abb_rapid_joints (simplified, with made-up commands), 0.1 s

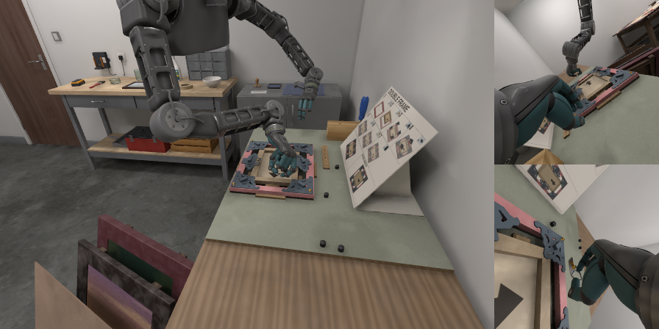R joints 20 23 -68 98 -21 -109 71, 398 -177 917, -11 -54 -84, 92 -38 12, 8, tips 17 30 107, 18 62 108, 7 45 63, -10 43 56. L joints 16 73 -60 100 -35 44 67, 347 261 957, 5 -40 -92, -12 91 -40, 18, tips 15 -30 125, 23 -63 125, 7 -63 125, -10 -40 66. Torso joints 550. Base. Camera 646 -840 1392, -41 75 -52, 89 45 -5
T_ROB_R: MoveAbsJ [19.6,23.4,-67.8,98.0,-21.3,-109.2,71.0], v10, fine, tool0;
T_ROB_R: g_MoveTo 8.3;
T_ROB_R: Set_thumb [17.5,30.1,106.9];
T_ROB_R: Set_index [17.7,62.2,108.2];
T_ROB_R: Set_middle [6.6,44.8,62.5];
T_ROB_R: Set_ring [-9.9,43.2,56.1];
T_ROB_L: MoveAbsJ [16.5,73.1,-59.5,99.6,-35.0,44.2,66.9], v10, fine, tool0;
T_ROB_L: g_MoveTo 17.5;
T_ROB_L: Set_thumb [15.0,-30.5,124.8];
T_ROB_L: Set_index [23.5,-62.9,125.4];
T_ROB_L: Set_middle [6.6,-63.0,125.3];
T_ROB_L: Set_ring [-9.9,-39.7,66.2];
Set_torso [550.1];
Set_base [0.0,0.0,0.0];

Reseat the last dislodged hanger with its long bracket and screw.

T_ROB_R: MoveAbsJ [22.2,26.2,-70.8,98.2,-20.8,-108.7,65.7], v150, fine, tool0;
T_ROB_R: g_MoveTo 0.0;
T_ROB_R: Set_thumb [17.6,34.0,105.1];
T_ROB_R: Set_index [18.1,58.0,106.3];
T_ROB_R: Set_middle [6.6,44.8,62.6];
T_ROB_R: Set_ring [-9.8,42.5,55.8];
T_ROB_L: MoveAbsJ [16.5,73.1,-59.5,99.7,-35.0,44.1,66.9], v10, fine, tool0;
T_ROB_L: g_MoveTo 17.4;
T_ROB_L: Set_thumb [15.1,-31.1,124.3];
T_ROB_L: Set_index [23.5,-63.0,125.4];
T_ROB_L: Set_middle [6.6,-63.1,125.3];
T_ROB_L: Set_ring [-9.9,-39.8,65.7];
Set_base [0.0,0.2,0.0];
